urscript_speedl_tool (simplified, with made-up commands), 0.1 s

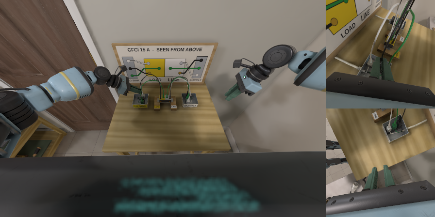R 312 373 364, -32 95 6, 20 1 98, 18. L -143 450 482, 73 65 20, 27 -1 -96, 7. Base. Head -1 52. Camera 557, 0 79 61, 100 0 0

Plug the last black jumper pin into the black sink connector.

right: speedl(in_tool([0.000, 0.000, 0.000, 0.00, 0.00, 0.00]), a=5)
right: rq_move(214)
left: speedl(in_tool([-0.009, 0.000, 0.015, 0.00, 0.00, 0.00]), a=5)
left: rq_move(255)
set_base([0.000, 0.000, 0.00])
set_head([0.00, 0.00])
